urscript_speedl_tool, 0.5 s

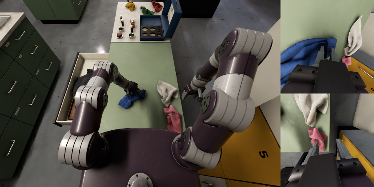R 304 695 374, 0 100 0, 98 0 17, 61. L -10 858 498, 61 79 1, 79 -61 0, 22. Base. Head 0 60. Camera 1024, 0 87 50, 100 0 0

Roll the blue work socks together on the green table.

speedl(in_tool([0.000, 0.001, 0.000, 0.00, 0.00, 0.00]), a=5) # right
rq_move(89) # right
speedl(in_tool([-0.020, -0.019, -0.105, 0.61, 0.03, -0.13]), a=5) # left
rq_move(161) # left
set_base([0.000, 0.000, 0.000])
set_head([0.00, 0.00])
